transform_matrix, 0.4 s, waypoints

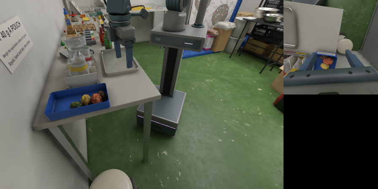R 636 -56 1011, 0 -1 -100, 56 83 -1, 84. Base. Camera 1029 191 1236, -69 -30 -66, -40 92 0
matrix: -0.827 0.563 -0.002 0.636 0.563 0.827 -0.005 -0.056 -0.002 -0.005 -1.000 1.011; gripper: 0.084
base: 0.000 0.000 0.000

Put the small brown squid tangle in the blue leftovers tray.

done
